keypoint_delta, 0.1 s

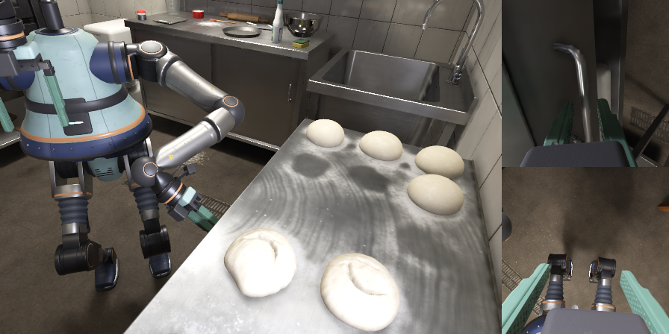R -389 275 504, 0 100 0, -95 0 -31, 80. L -52 566 509, 71 69 -12, -63 70 32, 26. Camera 626, 3 58 81, 100 -5 0

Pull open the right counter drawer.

R500500500 L512511499498499498499500498
